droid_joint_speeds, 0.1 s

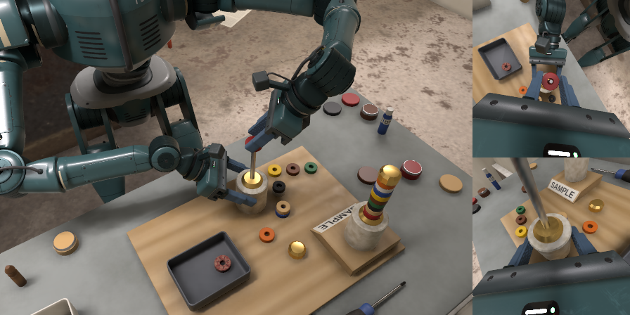R joints 59 15 -84 97 -141 36 -155, 448 167 70, 34 78 -53, 92 -40 1, 71. L joints 96 47 -88 87 -52 92 -81, 450 171 227, -31 -47 -83, -84 55 0, 33. Torso joints 363. Base. Camera 932 -81 784, -60 27 -75, 40 92 0

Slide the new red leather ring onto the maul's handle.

[0.00, 0.00, 0.00, 0.00, 0.00, 0.00, 0.00, 0.44, -0.09, 0.02, -0.02, 0.03, -0.06, -0.08, -0.05, 1.00, 0.000, 0.000, 0.000, 0.00]
